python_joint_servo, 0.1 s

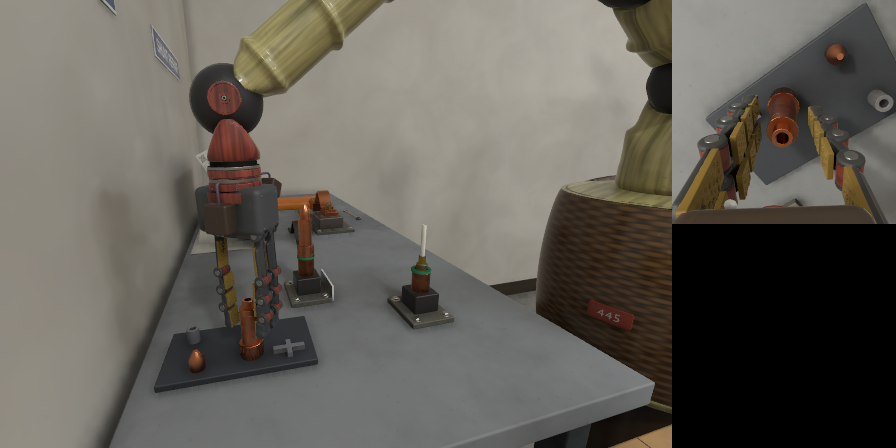R joints 19 49 20 61 1 51 -59, 731 -237 73, -1 1 -100, 64 -77 -1, 44. Torso joints 328. Base. Camera 843 177 311, -51 -82 -26, -85 53 -1
arm.servo_j([0.330, 0.850, 0.352, 1.064, 0.009, 0.883, -1.030])
arm.gripper.move(0.044)
torso.move(0.328)
base.move(0.000, 0.000, 0.000)

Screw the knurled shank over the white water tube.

arm.servo_j([0.331, 0.858, 0.359, 1.063, 0.009, 0.865, -1.031])
